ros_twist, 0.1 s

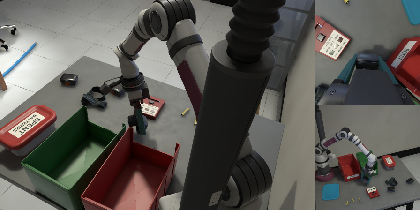R 384 57 41, -24 -11 -96, -96 17 22, 59. Camera -204 237 699, 68 -27 -68, -32 -95 5

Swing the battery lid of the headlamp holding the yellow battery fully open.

twist: {linear: {x: 0.104, y: 0.140, z: -0.010}, angular: {x: 1.45, y: -0.03, z: 0.48}}
gripper: {position: 0.049}
